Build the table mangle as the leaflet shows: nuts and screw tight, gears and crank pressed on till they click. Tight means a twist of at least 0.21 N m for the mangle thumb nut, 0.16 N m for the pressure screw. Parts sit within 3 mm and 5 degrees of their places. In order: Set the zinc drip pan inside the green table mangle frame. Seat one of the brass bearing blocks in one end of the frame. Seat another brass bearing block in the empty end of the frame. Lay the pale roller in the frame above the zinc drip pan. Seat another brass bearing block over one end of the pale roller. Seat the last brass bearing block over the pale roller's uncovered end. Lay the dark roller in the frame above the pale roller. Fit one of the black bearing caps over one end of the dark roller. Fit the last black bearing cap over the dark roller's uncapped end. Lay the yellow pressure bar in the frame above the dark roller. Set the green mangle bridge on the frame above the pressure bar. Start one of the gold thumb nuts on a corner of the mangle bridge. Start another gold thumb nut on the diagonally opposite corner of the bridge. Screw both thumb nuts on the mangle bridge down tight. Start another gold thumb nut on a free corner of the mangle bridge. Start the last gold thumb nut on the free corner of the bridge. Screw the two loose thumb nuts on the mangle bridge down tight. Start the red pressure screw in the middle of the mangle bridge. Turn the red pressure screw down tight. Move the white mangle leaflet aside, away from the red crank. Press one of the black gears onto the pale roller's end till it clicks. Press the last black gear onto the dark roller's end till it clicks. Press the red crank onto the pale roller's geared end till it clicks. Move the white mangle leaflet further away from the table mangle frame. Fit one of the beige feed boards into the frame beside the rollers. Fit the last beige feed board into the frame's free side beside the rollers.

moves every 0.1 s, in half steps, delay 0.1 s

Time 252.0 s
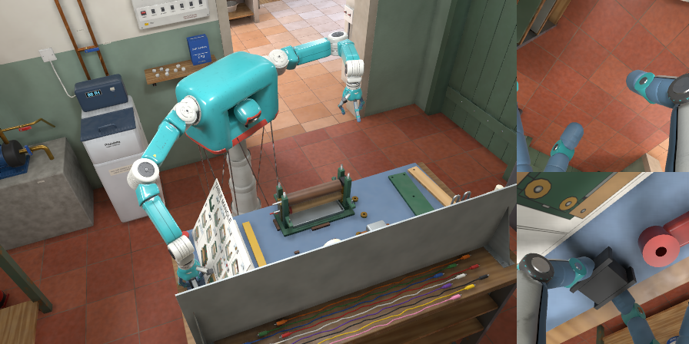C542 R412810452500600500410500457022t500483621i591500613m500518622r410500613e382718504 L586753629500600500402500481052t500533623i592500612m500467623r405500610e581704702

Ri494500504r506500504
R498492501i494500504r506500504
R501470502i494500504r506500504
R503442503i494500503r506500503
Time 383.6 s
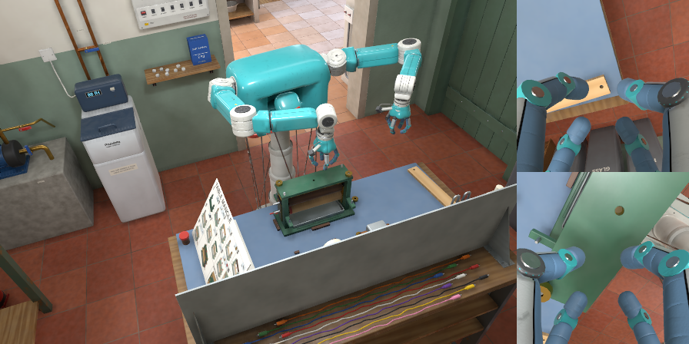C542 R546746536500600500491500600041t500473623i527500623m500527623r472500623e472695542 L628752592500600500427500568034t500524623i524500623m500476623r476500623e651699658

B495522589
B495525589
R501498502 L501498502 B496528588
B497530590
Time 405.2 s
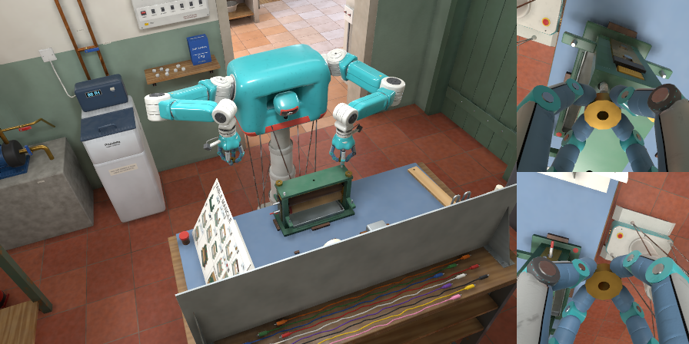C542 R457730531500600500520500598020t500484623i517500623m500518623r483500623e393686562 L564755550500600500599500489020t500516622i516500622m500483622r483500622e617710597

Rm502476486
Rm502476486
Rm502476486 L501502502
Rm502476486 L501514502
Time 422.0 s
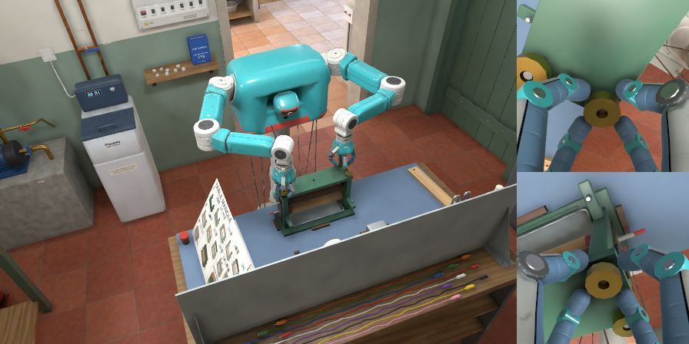C542 R503760513500600500428500570035t500476623i524500623m500524623r476500623e438707542 L564761550500600500401500485033t500523623i523500623m500477623r477500623e618710598

R498498501502382499500 L499498503500380500500m500499500
R501496502501382497500 L501498502500380500500i501500500
R499496503501380497500 L501498502498382501500e500510500
R499496503500380500500 L499498503498382501500
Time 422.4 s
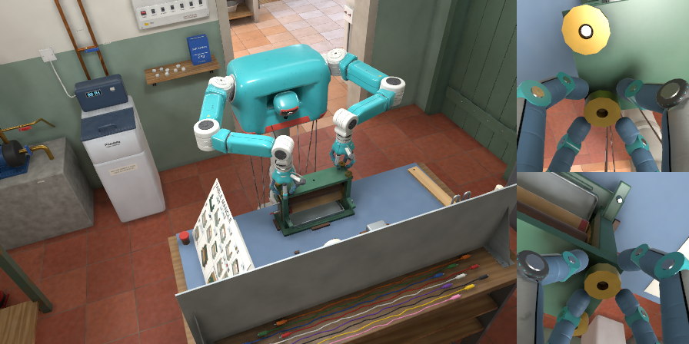C542 R503760513500600500401500489035t500476623i524500623m500524623r476500623e438707542 L564761550500600500449500414034t500524623i524500623m500476623r476500623e618710598

R499498503500380500500 L499496503500380500500
R501496502502380499500 L499496503500380500500
R499498503502380499500 L499498503500380500500
R499496503502380499500 L498498501500380500500
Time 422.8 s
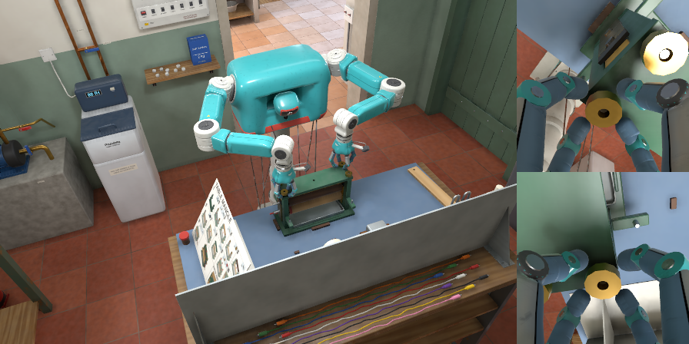C542 R503760513500600500446500416035t500476623i524500623m500524623r476500623e438707542 L564761550500600500535500406034t500524623i524500623m500476623r476500623e618711598

R498496501502382499500 L500496500500380500500
R500496500501382497500 L499496503500382500500
R501498502499380498500t500507500i493500500m500494500r506500500 L499498503500382500500t500495500i494500500m500507500r506500500
R499498503500380500500t500511500i489500500r511500500 L499498503500380500500i490500500m500510500r511500500
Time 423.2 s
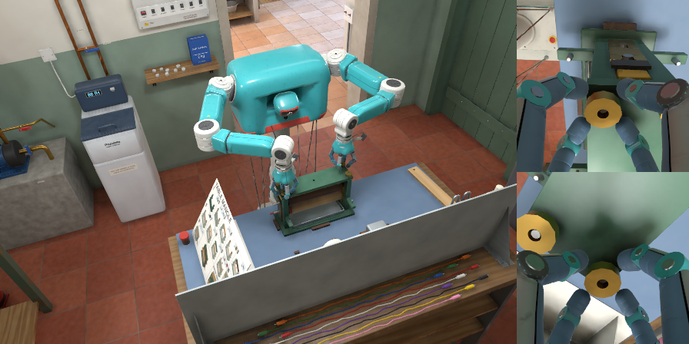C542 R503760513500600501530501405035t500476623i524500623m500524623r476500623e438707542 L564761549500600500595500467034t500524623i524500623m500476623r476500623e618712598

R499498503500398500500t500506500i495500500r510500500 L501496502500398500500t500495500i490500500m500505500
R501496502500444500500t500501500i494500500m500494500r505500500 L501496502500444500500t500495500i495500500m500506500r505500500
Rt500502499i498500499r502500499 Lt500498499i497500498m500504498r504500498
R501498502t500509496i489500495m500491496r510500495 Lt500492496i488500493m500514493r514500493
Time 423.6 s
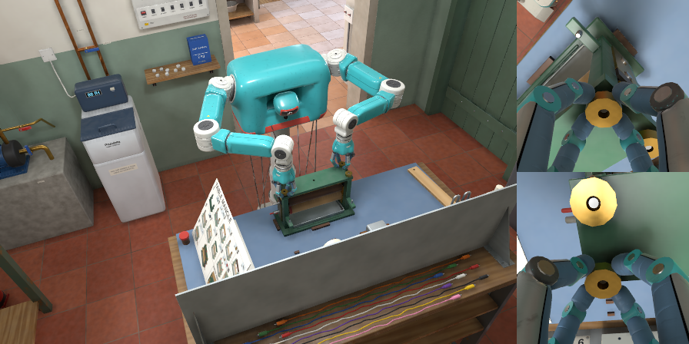C542 R503760513500600500584500446024t500482624i519500624m500519624r482500624e438707542 L564761549500600500594500534024t500519624i518500624m500482624r481500624e618713598

Rt500516493i480500490m500484491r519500490 Lt500486492i479500488m500522487r522500487
Ri480500490m500484491r519500490 Lt500487494i481500490m500520489r520500489
Rm500484491 Lt500489495i483500492m500518491r518500491
Lr518500491
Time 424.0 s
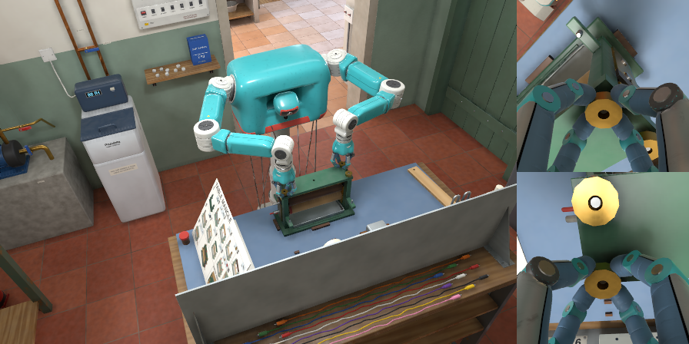C542 R503760513500600500584500446020t500483624i517500623m500517623r483500623e438707542 L564761549500600500594500535021t500518623i517500623m500483623r483500623e618713598

hold
Li483500491
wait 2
R501496502500548500500 L501496504500548500500
R501496502500598500500 L501496504500598500500
R499496503498616501500 L501496502500618500500t500489494i482500490m500519490r520500490
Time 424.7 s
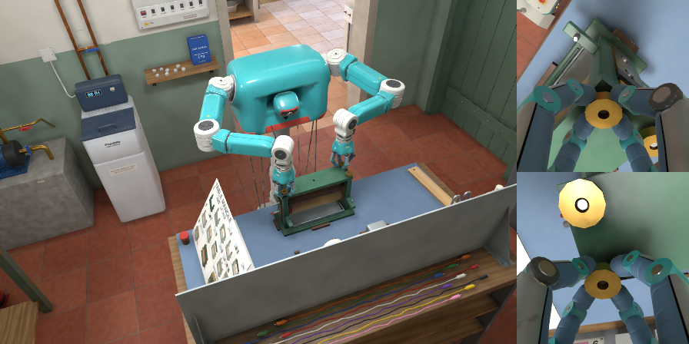C542 R503760513500600500569500427020t500483624i517500623m500517623r483500623e438707542 L564761549500600500599500512021t500517623i516500623m500483623r483500623e618713598

R499496503498618501500 L501496502498620501500t500487493i480500489m500521488r522500488
R500496500498620501500 L501496502498618501500t500489494i482500490m500519490r519500490
R500496500498620501500 L501496502500618500500t500490495i483500491m500518491
R499496503498620501500 L501496502499620498500
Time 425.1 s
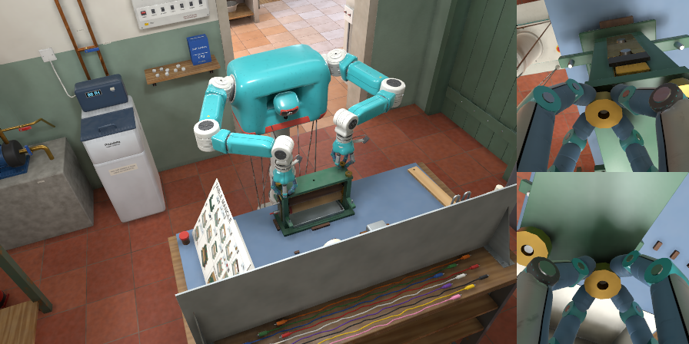C542 R503760513500600500488500401020t500483624i517500623m500517623r483500623e438707542 L564761550500600500572500431021t500518623i516500623m500484623r483500623e618712598

R499496503498620501500t500515492i479499489m500482490r520499489 L501496502499620498500
R500496500498620501500t500514493i482499490m500484492r518499491 L501496502500620500500
R498496501498618501500i482499490r518499491 L501496502500620500500
R499496503498618501500i481499490m500483491r519499490 L499496503500620500500
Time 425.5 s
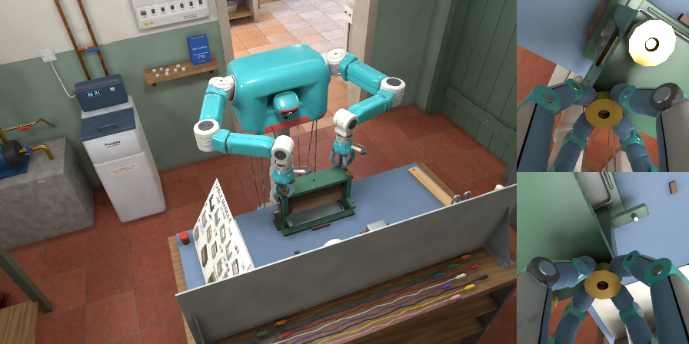C542 R503760513500600500416500446020t500483624i517500623m500517623r483500623e438707542 L564761550500600500492500400021t500518623i516500623m500484623r483500623e618711598

R499496503498620501500i482499490m500484491r518499490 L499496503500618500500
R499496503498620501500i482499490r518499490 L499496503500618500500
R499496503498620501500i482499490r518499490e501492497 L499496503500620500500
R499496503499620503500i482498490r518498490 L499496503500620500500
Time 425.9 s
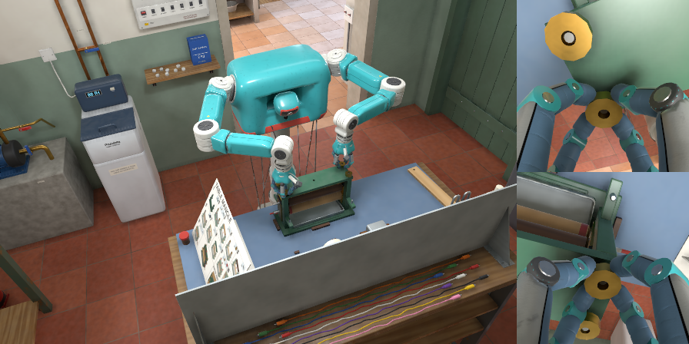C542 R503761513500600500405500531020t500483624i517500623m500517623r483500623e437707542 L564761549500600500418500443021t500518623i517500623m500484623r483500623e618710598

R499496503499620503500i482498491m500484492r518498491 L499496503500620500500
R499496503498620501500i482498490r518498490 L499496504500620500500
R499496503498618501500i482498490r518498490 L499496504500620500500
R499496503498618501500i482498490r518498490 L499496504500620500500t500488494i482499490m500518490
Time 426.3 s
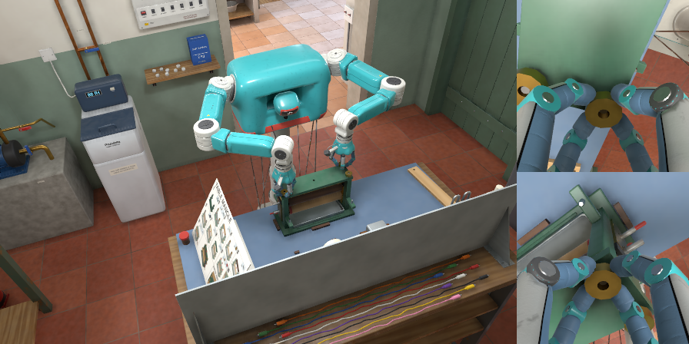C542 R503761513500600500464500593020t500483624i517500623m500517623r483500623e438706542 L564761549500600500404500527021t500518623i517500623m500484623r483500623e618710598

R499496503498620501500i481498490m500483491r519498490 L499496504500620500500t500487493i479499488m500521488r521499488
R499496503500620500500i482498490m500484491r518498491 L499496504500620500500t500485492i477499486m500523486r523499486
R499496503500620500500i482498490r518498491 L499496504500620500500i476499486m500524486r524499486
R501496502498620501500i482498490r518498491 L499496504500618500500t500485492
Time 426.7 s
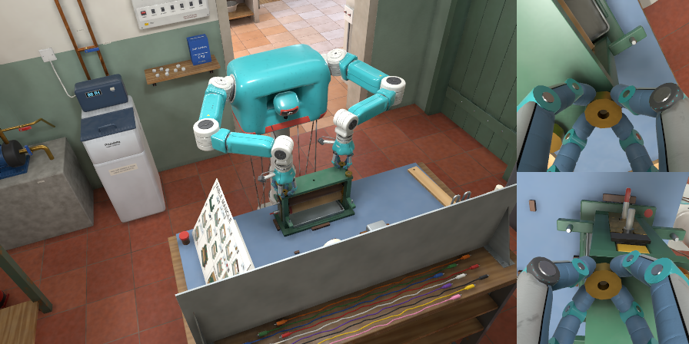C542 R503761513500600500549500587020t500483624i517500623m500517623r483500623e438706542 L564761549500600500460500592020t500517622i517500623m500484623r483500623e618709598

R501496502498620501500t500510495i486499493m500488494r514499493 L499496504499618498500t500488494i482500490m500519490r519500490
R499496503500618500500t500503498i495499498m500496498r505499498 L501496504499620498500t500496498i493500497m500507497r507500497
R499496503500602500500t500499500i501500500m500501500r499500500 L501496504500604500500t500501500i501500500m500499500r499500500
R501496502500522500500t500498500i502500500m500502500r498500500 L501496504500522500500t500502500i502500500m500498500r498500500
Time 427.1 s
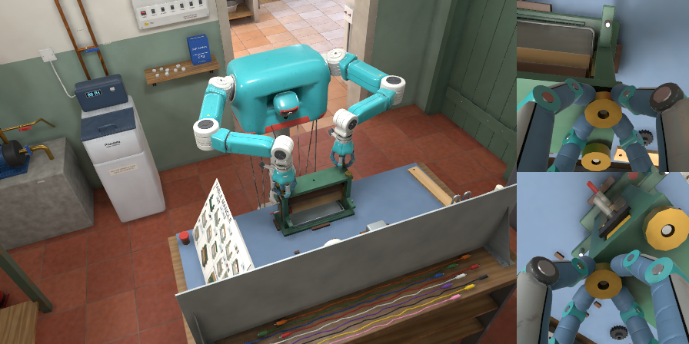C542 R503761513500600500598500519022t500483624i518500624m500518623r483500623e438706542 L564761549500600500545500589022t500518623i517500623m500483623r482500623e618709598

R501496502500434500500t500497500i503500500m500503500r497500500 L501496504500434500500t500503500i503500500m500497500r497500500
R499496503500390500500t500496500i503500500m500504500r496500500 L501496502500390500500t500504500i504500500m500497500r496500500
R499498503502380499500t500494499i505500499m500506500r494500500 L501496502500380500500t500505500i505500499m500495499r495500499
R499498503502380499500m500504500r496500500 L499498503500380500500t500503500i505500499
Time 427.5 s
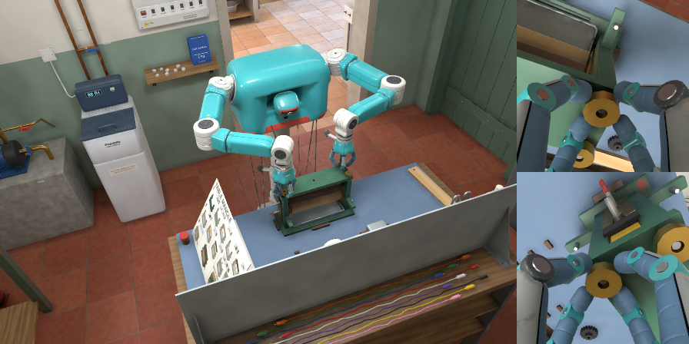C542 R503760513500600500580500560029t500479624i521500624m500522623r479500623e438706542 L564761549500600500500500600029t500522623i521500623m500479624r479500623e618709598

R501498502502380499500t500498500m500502500 L499498503500382500500i503500500r498500500
R501496502500380500500i501500500 L499498503500380500500m500499500
R501496502500382500500 L499496503500380500500
R499496503501382497500 L499496503500380500500
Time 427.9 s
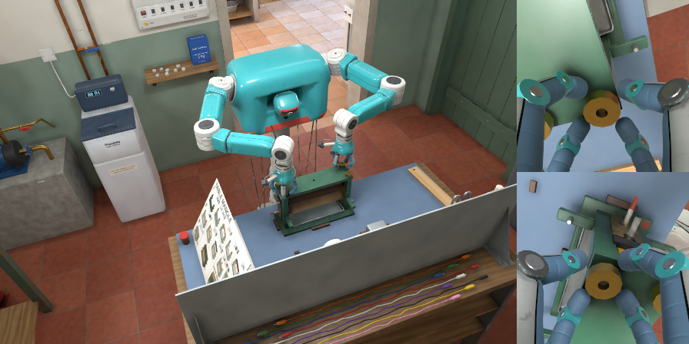C542 R503761513500600500503500600035t500475623i525500623m500524623r476500623e438706542 L564761550500600500422500563035t500524623i525500623m500476623r476500623e618709598

R499498503501380497500 L498496501500380500500i499500500
R499498503500380500500 L498498501498380501500
R501496502500380500500 L501498502498382501500
R501496502502380499500 L501498504500382500500e503512503
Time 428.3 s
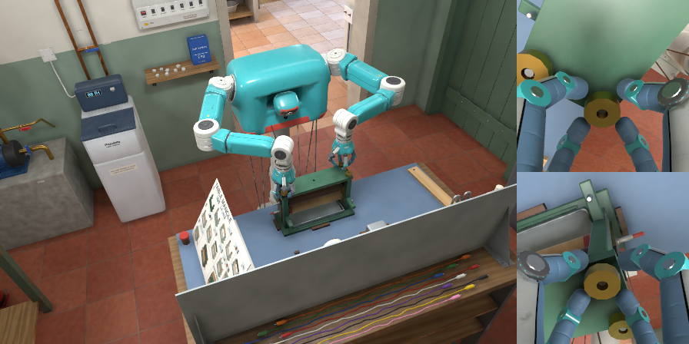C542 R503761513500600500425500566035t500476624i524500623m500524623r476500623e438707542 L564761549500600500402500480035t500524623i524500623m500476623r476500623e618709598

R499496503502380499500 L499496503500380500500
R498498501502382499500 L498498501500380500500
R498498501501382497500 L501496502500380500500
R499496503501380497500 L501498502500380500500
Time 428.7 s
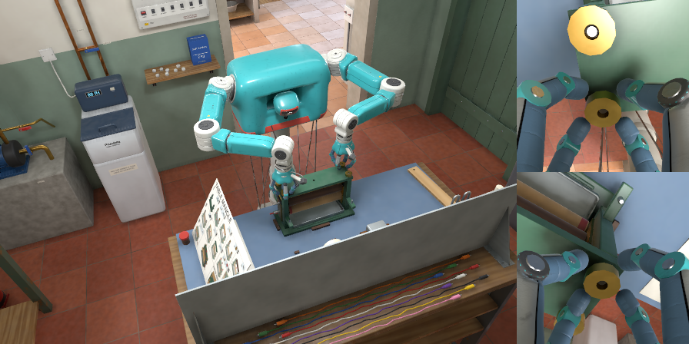C542 R503761513500600500401500484035t500476624i524500623m500524623r476500623e438707542 L564761549500600500454500411035t500524623i524500623m500476623r476500623e618711598

R499496503500380500500 L499498503498380501500
R499496503500380500500 L499496503500382500500
R501498502502380499500 L499496503500382500500
R501498502502380499500 L499498503500380500500
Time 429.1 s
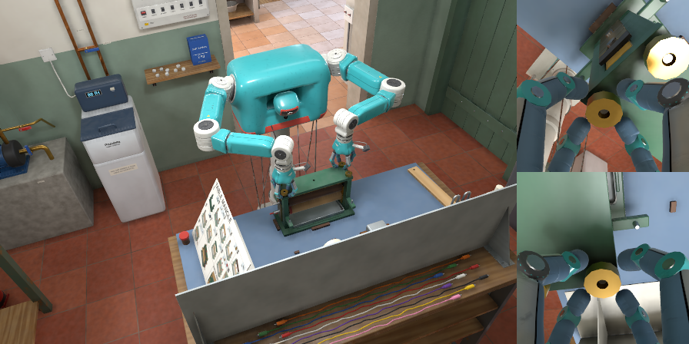C542 R503760513500600500451500413035t500476624i524500623m500524623r476500623e438707542 L564761550500600500539500408035t500524623i524500623m500476623r476500623e618712598

R499498503502382499500 L499498503500380500500
R499496503502382499500 L499496503500380500500
R499496503501380497500t500505500i496500500m500496500r505500500 L499496503500380500500t500497500i496500500m500504500r504500500
R499496503499380498500t500506500i489500500m500489500r506500500 L499498503500380500500t500490500i490500500m500510500r510500500
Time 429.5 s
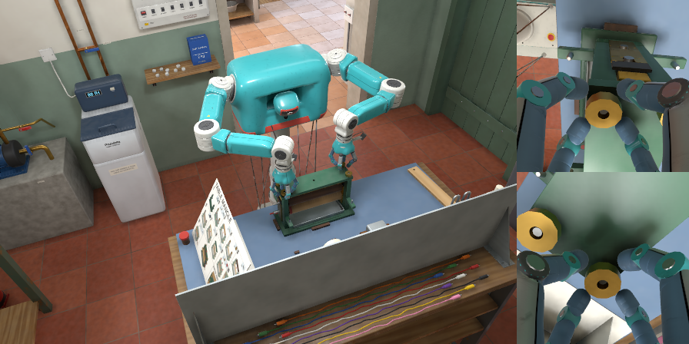C542 R503761513500600501536501407035t500476624i524500623m500524623r476500623e438707542 L564761550500600500596500473035t500524623i524500623m500476623r476500623e618712598

R498498501500388500500t500506500 L501498502500390500500t500497499i494500498m500506498r507500498
R501498502500430500500t500506500i495500500m500494500r506500500 L501498502500430500500t500499501i498500500m500502500r503500500
R501498502500474500500t500502499m500498499 Lt500499500i499500500m500502499r503500499
Rt500508496i489500495m500490495r510500495 Lt500492497i489500496m500512495r512500495
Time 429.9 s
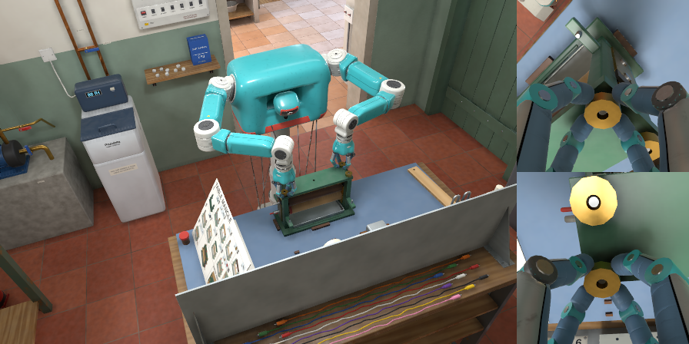C542 R503760513500600500585500447023t500481624i518500624m500518624r481500624e438707542 L564761550500600500593500536026t500519623i519500623m500480623r481500623e618713598

R499498503t500513493i481500490m500482490r517500491 L499496503500500500500t500486493i480500490m500521490r521500489
Rt500513493i480500489m500481490r517500490 Lt500489494i483500491m500518491r519500490
R499496503500508500500i481500490r516500491 L501496502500508500500t500490495i484500492r518500491
R499496503500550500500m500483491 L501496502500550500500
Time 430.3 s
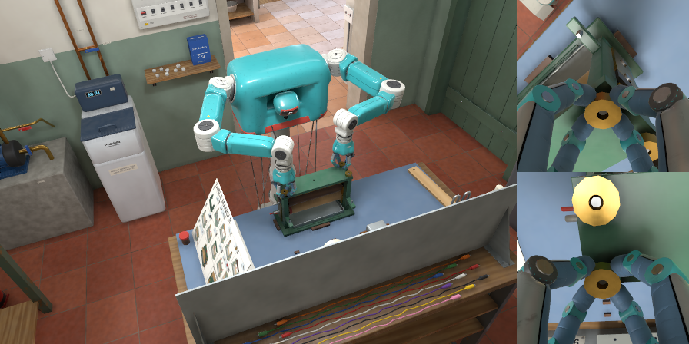C542 R503761513500600500585500447020t500482623i517500623m500516623r483500623e438707542 L564761550500600500594500535021t500517622i516500622m500482622r482500623e618713598

R499496503498594501500 L499496503500594500500
R499496503498614501500 L499496503500614500500
R499496503498618501500 L499496503498618501500
R499496503500620500500 L499496503498620501500
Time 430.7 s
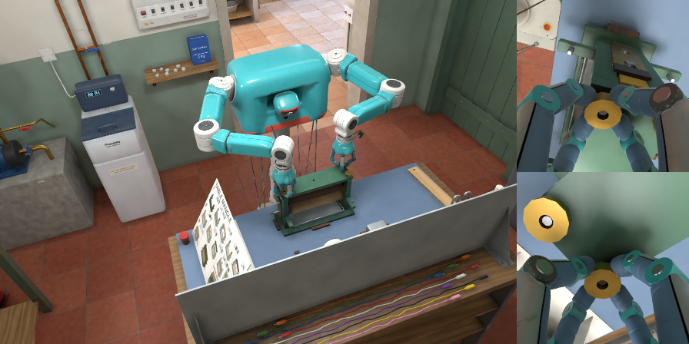C542 R503761513500600500533500406020t500482623i517500623m500516623r483500623e438707542 L564761549500600500595500469021t500517622i516500622m500483622r482500623e618713598

R499496503500620500500 L499496503500620500500
R499496503498620501500 L499496503499620498500
R499496503498620501500 L499496503499620498500
R499496503498620501500 L499496503500620500500
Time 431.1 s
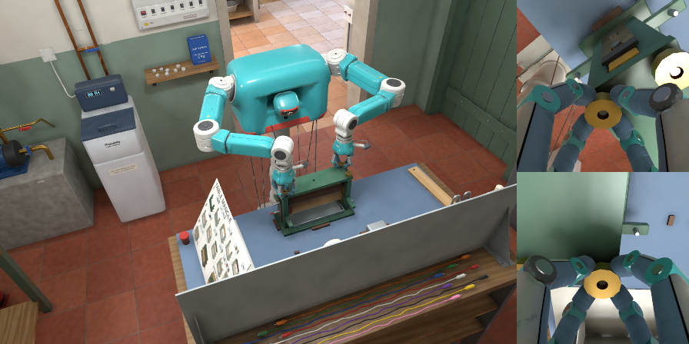C542 R503761513500600500447500415020t500482623i517500623m500516623r483500623e438707542 L564761549500600500536500407021t500517622i517500622m500483622r482500623e618712598

R501496502498620501500 L499496503500620500500
R501496502498620501500 L499496504500620500500t500488494i482500490m500519490r520500489
R501496502498620501500 L499496504500620500500t500490495i484500492m500517492r517500491
R501496502498620501500t500514493i480500489m501480489r519500490 L499496504500618500500t500488494i482500490m500518490r520500489
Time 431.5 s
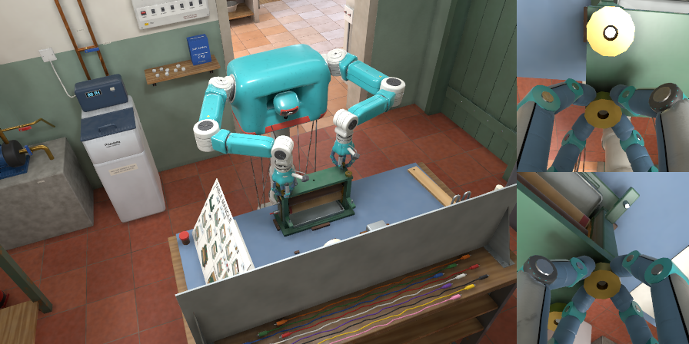C542 R503761513500600500403500476020t500483623i517500623m500516623r483500623e438707542 L564761549500600500460500408021t500517622i517500622m500483622r483500623e618711598

R501496502498620501500t500515492i478500487m501478487r521500488 L499496504500618500500t500487493i480500489m500521489r522500488
R501496502498620501500t500517491i476500485m501476485r523500486 L499496504500620500500t500485492i478500487m500523487r524500486
R501496502498620501500e500492500 L499496504500620500500
R501496502498620501500i476500486m501476486 L501496504500620500500
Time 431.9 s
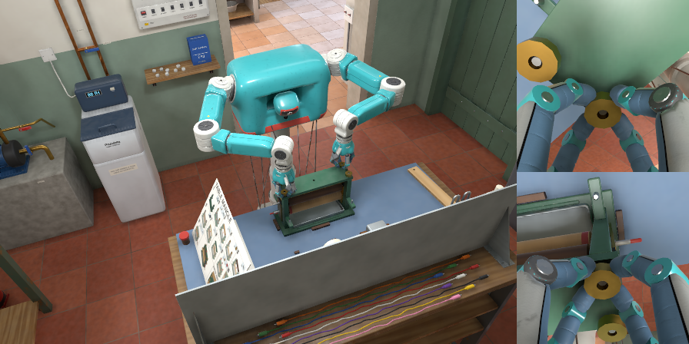C542 R503761513500600500427500569020t500483623i517500623m500516623r483500623e438707542 L564761549500600500401500483020t500517622i517500622m500483622r483500623e618710598

R500496500498620501500m501476486r522500487 L501496504500620500500
R500496500498620501500 L501496504500620500500
R498496501498620501500 L501496502500620500500
R498496501498620501500 L501496502500620500500
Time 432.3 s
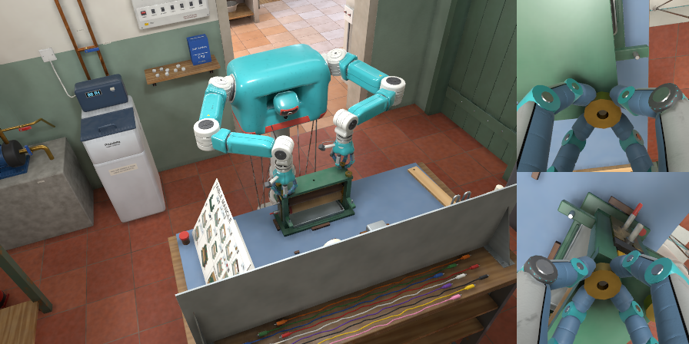C542 R503761513500600500508500600020t500483623i517500623m500516623r483500622e438706542 L564761549500600500425500566020t500517622i517500622m500483622r483500623e618710598

R498496501498620501500 L501496502499620498500
R498496501498620501500 L501496502499620498500t500490496i484500492m500516492r517500492
R498496501498620501500t500512494i481500490m501481490r517500491 L501496502500618500500t500493497i488500494m500512494r513500494
R498496501500620500500t500504498i493500497m500493497r506500497 L501496502500618500500t500497499i496500498m500505498r505500498
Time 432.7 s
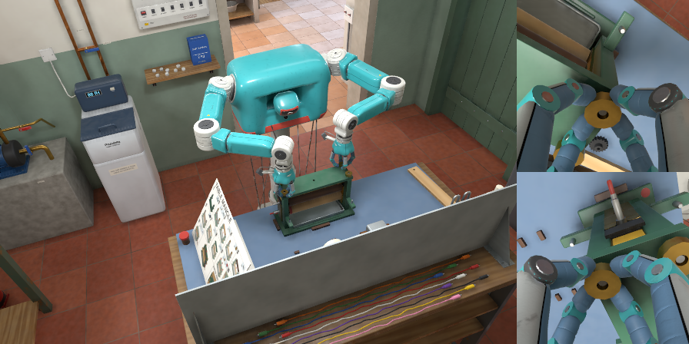C542 R503761513500600500582500557020t500483623i517500623m500516623r483500623e438706542 L564761549500600500504500600021t500517622i517500622m500483623r483500623e618709598

R498496501500604500500t500499500i501500500m500501500r499500500 L501496502500604500500t500501500i501500500m500499500r499500500
R498496501500522500500t500498500i502500500m500502500r498500500 L501496502500522500500t500502500i502500500m500498500r498500500
R499496503500434500500t500497500i503500500m500503500r497500500 L499496503500432500500t500503500i503500500m500497500r497500500
R499496503500390500500t500496500i503500500m500504500r496500500 L499498503500390500500t500504499i503500499m500497499r496500499
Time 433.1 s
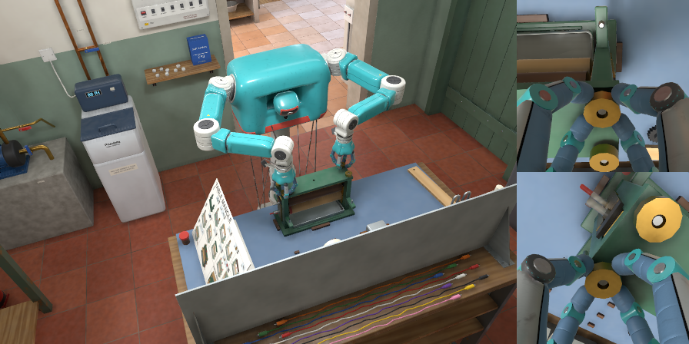C542 R503761513500600500598500521025t500481623i520500624m500519623r481500623e438706542 L564761549500600500542500591025t500519623i519500623m500480623r481500623e618709598

R499498503500380500500t500495500i505500499m500506499r495500500 L499498503500382500500
R499498503502380499500t500497500 L499498503500380500500t500501500i502500500
R501496502502380499500i503500500m500503500 L499496503500380500500t500501501i502500501m500498501r498500501
R501496502502380499500 L499496503500382500500t500502501i502500501m500498501r498500501
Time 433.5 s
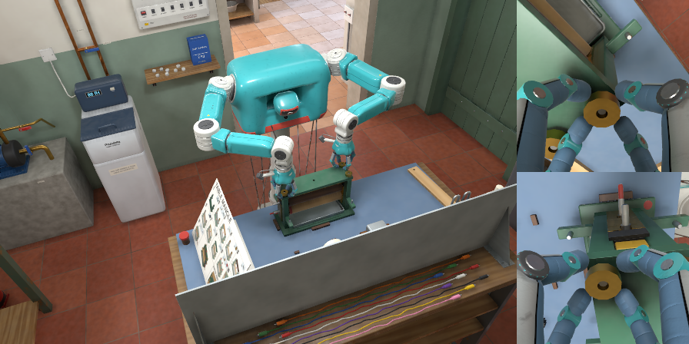C542 R503761513500600500547500588034t500476623i524500623m500524623r477500623e438706542 L564761550500600500457500590031t500522622i522500622m500478622r478500622e618709598

R499496503499380498500 L499498503500382500500
R499498503499382498500 L501498502500380500500
R499498503500382500500m500499500 L501496502500380500500i501500500
R501496502502380499500 L501496502500380500500e500508500
